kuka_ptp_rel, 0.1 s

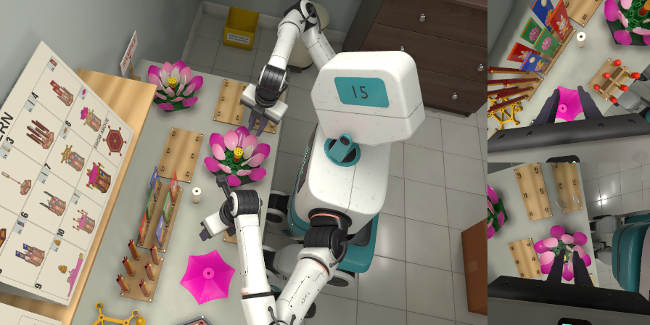R joints 123 30 -86 116 -58 96 14, 316 -90 186, 3 -3 -100, -96 27 -4, 20. L joints 134 69 -104 134 -73 93 24, 346 260 148, 24 0 -97, -63 -76 -16, 46. Torso joints 212. Base. Camera 286 651 1265, 3 -49 -87, -96 -27 12

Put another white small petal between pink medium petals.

R: PTP_REL {A1 -1.88, A2 4.82, A3 0.16, A4 -0.40, A5 -0.40, A6 2.39, A7 -8.15}
R: GRIP(20.8)
L: PTP_REL {A1 0.05, A2 -0.07, A3 0.04, A4 0.00, A5 0.06, A6 0.03, A7 0.06}
